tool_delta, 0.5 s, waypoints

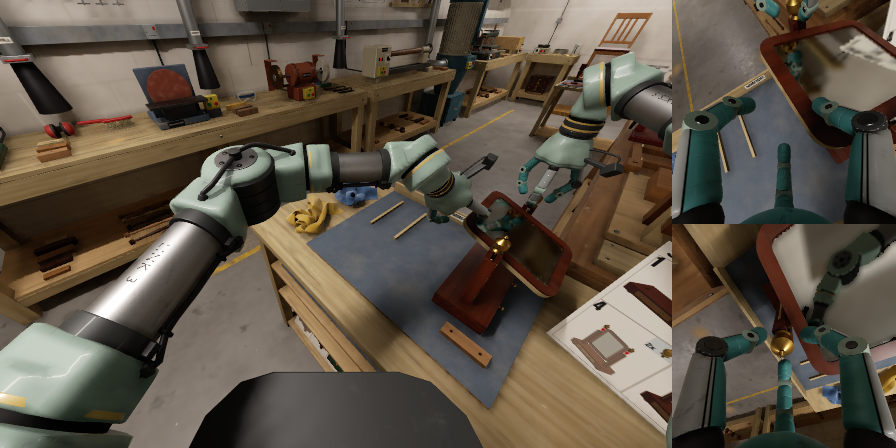R 485 329 475, 1 100 0, -96 1 27, 44, tips 0 -30 147, 26 15 147, -25 16 146. L 298 341 442, 67 65 35, 56 -15 -81, 73, tips 0 44 147, 39 -22 147, -39 -22 147. Base. Head 0 41. Camera 601, 0 66 75, 100 0 0

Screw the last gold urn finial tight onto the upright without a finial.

R507499452500500500501t500500500i500500500m499500500 L509512495500499500501t500500499i500500500m500499500 B500500501
